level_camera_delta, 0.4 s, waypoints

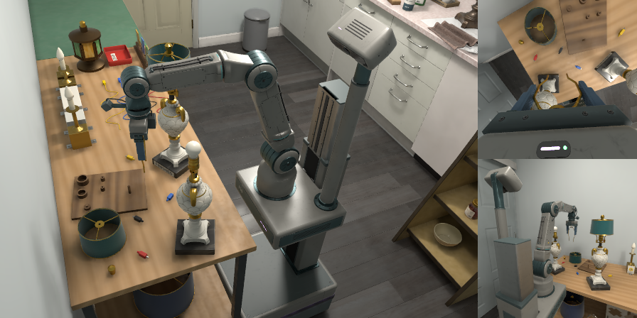R -248 831 960, -1 100 -1, -9 1 100, 84. Base. Camera 1204, 4 67 74, 100 -5 0

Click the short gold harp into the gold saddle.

R609424444501505498494 B500500500
